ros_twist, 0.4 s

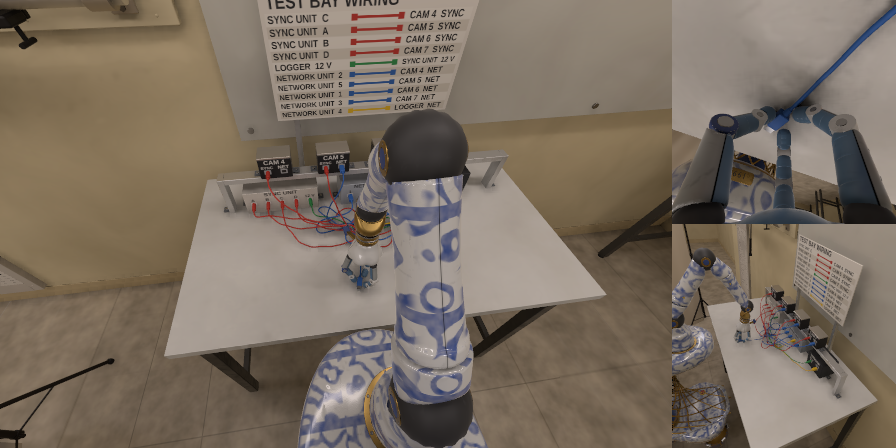R 393 13 817, -20 6 -98, -11 -99 -4, 24, tips 0 -20 147, 17 10 146, -18 10 147. Base. Head -8 50. Camera 16 140 1524, 64 -9 -77, -14 -99 0

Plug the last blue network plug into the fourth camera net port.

twist: {linear: {x: 0.000, y: -0.001, z: -0.012}, angular: {x: 0.00, y: 0.00, z: 0.00}}
gripper: {position: 0.016}
thumb: {thumb_x: 0.000, thumb_y: 0.004, thumb_z: -0.002}
index: {index_x: -0.011, index_y: -0.008, index_z: 0.002}
middle: {middle_x: 0.004, middle_y: -0.001, middle_z: 0.001}
cmd_vel: {linear: {x: 0.000, y: 0.000}, angular: {z: 0.000}}
head: {pan: 0.00, tilt: 0.00}
